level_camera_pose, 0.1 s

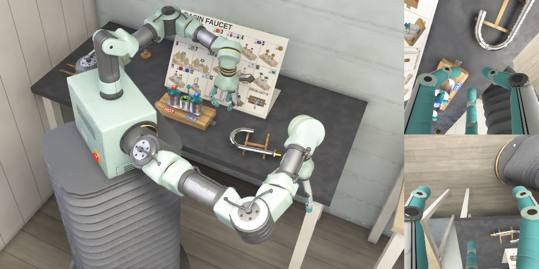R 300 1099 882, 0 100 0, -52 0 85, 142, tips 0 -82 147, 71 41 147, -71 41 147. L 129 1208 1383, -1 100 0, 58 1 -81, 42, tips 0 29 147, 25 -14 147, -25 -14 147. Base. Camera 2205, 2 71 71, 100 -3 0
R575775470500600500448500585142t500500500i500500500m500500500 L532802596499600500558501419042t500500500i500500500m500500500 B500500500

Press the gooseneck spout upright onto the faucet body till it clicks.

L547804584500600500528500404042
